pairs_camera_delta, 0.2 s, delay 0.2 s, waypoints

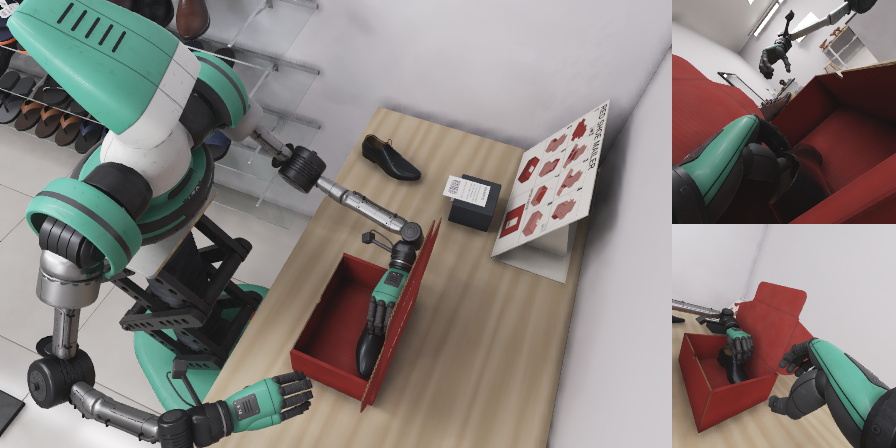R -88 303 997, 46 13 88, 81 -46 -36, 45, tips 14 17 125, 21 77 125, 4 77 126, -13 77 122, -27 79 109. L 94 233 1212, -14 94 32, 42 -24 88, 1, tips 17 -41 124, 21 -59 124, 4 -55 125, -12 -54 122, -27 -56 110. Base. Camera 1952, 1 -60 -80

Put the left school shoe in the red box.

R: position x=+0 y=+1 z=+0 thumb thumb_x=+0 thumb_y=+0 thumb_z=+0 index index_x=+0 index_y=+0 index_z=+0 ring ring_x=+0 ring_y=+0 ring_z=+0 little little_x=+0 little_y=+0 little_z=+0 | L: position x=+0 y=+3 z=+4 rotation rx=+0.5 ry=+0.1 rz=+0.0 grip=+1 thumb thumb_x=+0 thumb_y=+1 thumb_z=+0 index index_x=+0 index_y=-1 index_z=+0 middle middle_x=+0 middle_y=-1 middle_z=+0 ring ring_x=+0 ring_y=-1 ring_z=+0 little little_x=+0 little_y=-1 little_z=+0 | base forward=+0 left=+0 turn_left=+0.0
